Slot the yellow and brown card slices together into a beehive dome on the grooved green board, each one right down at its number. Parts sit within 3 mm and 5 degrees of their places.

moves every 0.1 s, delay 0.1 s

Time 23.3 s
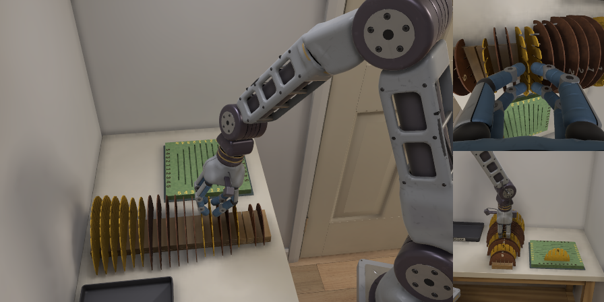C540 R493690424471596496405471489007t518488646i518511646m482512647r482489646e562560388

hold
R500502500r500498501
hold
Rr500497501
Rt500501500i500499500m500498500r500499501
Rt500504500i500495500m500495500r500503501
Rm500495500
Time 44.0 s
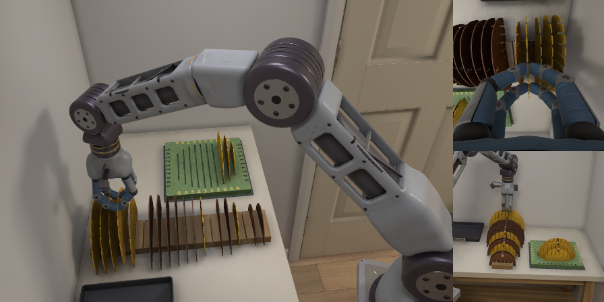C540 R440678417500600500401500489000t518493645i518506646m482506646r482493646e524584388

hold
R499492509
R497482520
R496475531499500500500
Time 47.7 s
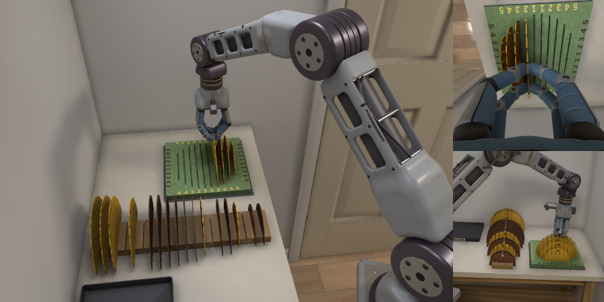C540 R492683487500600495401500490000t519493645i518506646m482506646r482493646e547586423

R502506494504500501500
R501504496503500500500
hold
hold
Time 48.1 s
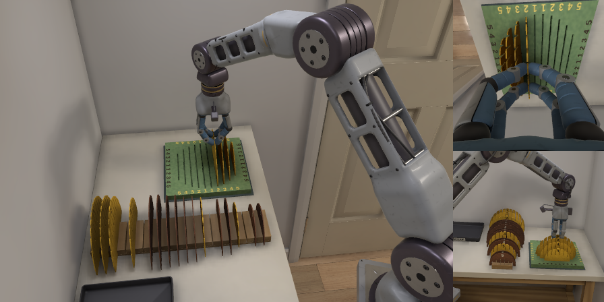C540 R493685486500600501401500490000t518493645i518506646m482506646r482494646e548582420

Rt500507497i500490496m500489495r500512494
Rt500502499i500497499m500496499r500504498
Rt500499500i500501500m500501500r500499500
R500501500
Rt500499500i500501500m500501500
Rm500501500r500499500
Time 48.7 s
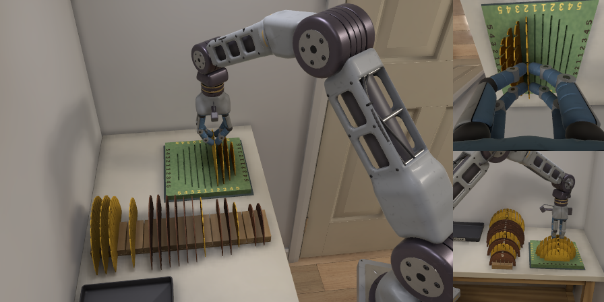C540 R493685486500600501401500490000t518491646i518507646m482508646r482492646e548582420

Rt500499500i500501500m500501500
Rr500498500
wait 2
R500498500t500501500
R500488499
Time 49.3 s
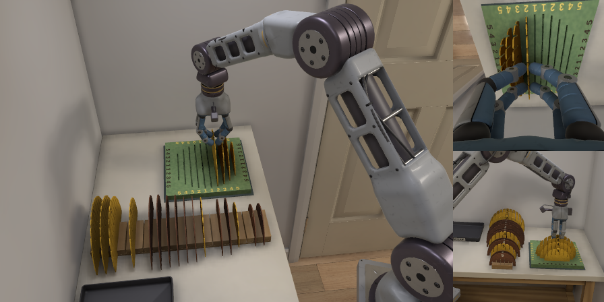C540 R493685486500600500401500490002t518490646i518508646m482509646r482491646e548582420

R501477497t500501500i500502500m500501500r500498500
R503473488500500502500t500499500m500502500r500499500
R506478478499500503500i500502500r500499500
R510489465499500506500t500498500i500502500m500502500
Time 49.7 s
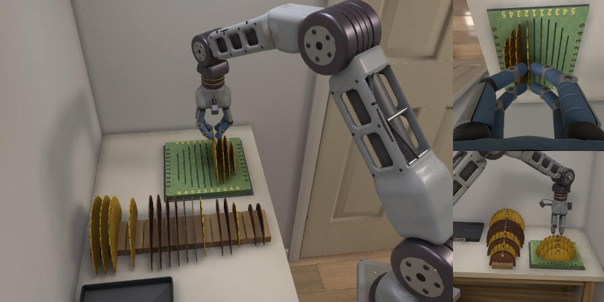C540 R494677483499600501401499490002t518491646i518510646m482510646r482489646e551578417

R512502457499500510500
R513508452498499512500t500499501
R513511452498499511500t500499501
R514511452498500511500
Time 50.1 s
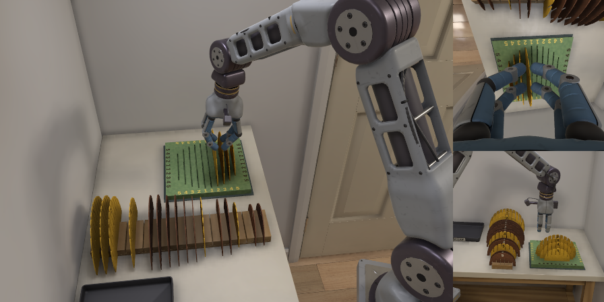C540 R498676466486599499402486489006t518489646i518511646m482511646r482489646e560567405

R514511452498500512500
R514511452498500512500
R513511452498499511500
R512512454498499510500
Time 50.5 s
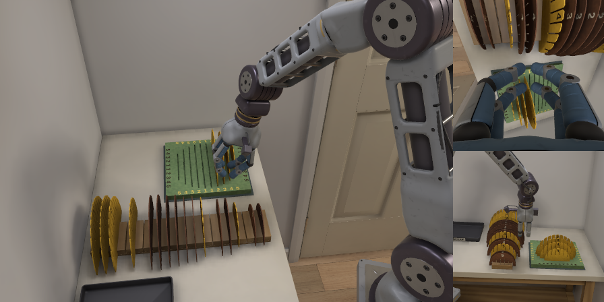C540 R503681445469595497406469490007t518489647i518511646m482511646r482489646e569560394

R511513459499500508500
R509514469499500505500
R506513480
R502509490
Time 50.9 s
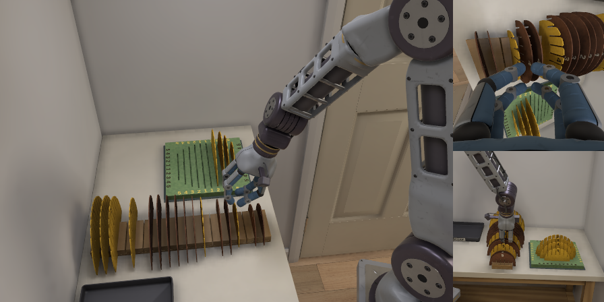C540 R508686428458591495410458490007t518489647i518511646m482511646r482489646e574557387

hold
R500500500
hold
R500501501
R500508502
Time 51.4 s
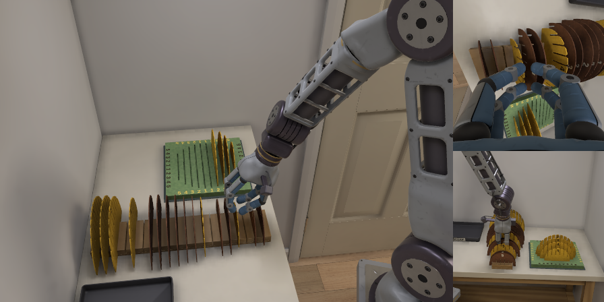C540 R509689425458591495410458490007t518488647i518511646m482511646r482489646e574557387

R500515502
R500516501
R500513500
R500508500
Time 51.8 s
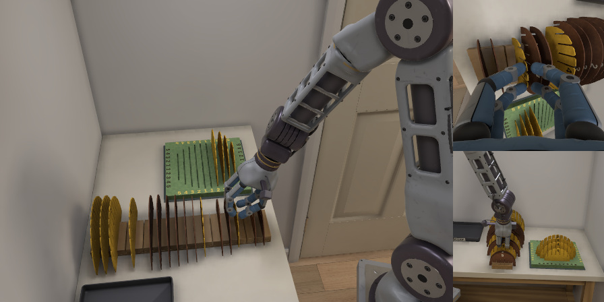C540 R509694426458591495410458490007t518488647i518511646m482511646r482489646e570558391

hold
R500501500i500501501m500501501
hold
Rt500502500i500500501m500500501r500501501
